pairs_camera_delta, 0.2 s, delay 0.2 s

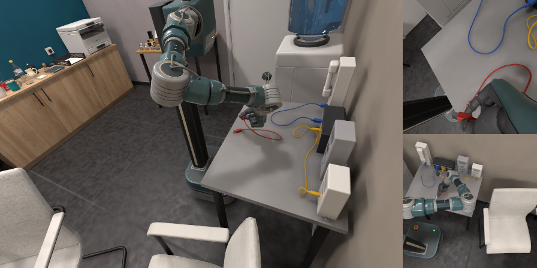R 182 -73 850, -62 15 77, 78 27 57, 0, tips 15 36 124, 16 58 125, 6 45 63, -10 43 56, -22 42 51. Base. Camera 624, -17 -75 -64

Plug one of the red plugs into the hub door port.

position x=+29 y=+7 z=-14 rotation rx=+1.9 ry=+11.6 rz=+25.2 grip=+1 thumb thumb_x=+5 thumb_y=+30 thumb_z=-14 index index_x=+6 index_y=-29 index_z=-15 middle middle_x=+0 middle_y=+0 middle_z=+0 ring ring_x=+0 ring_y=+0 ring_z=+0 little little_x=+1 little_y=-1 little_z=+0 | base forward=+0 left=+0 turn_left=+0.0
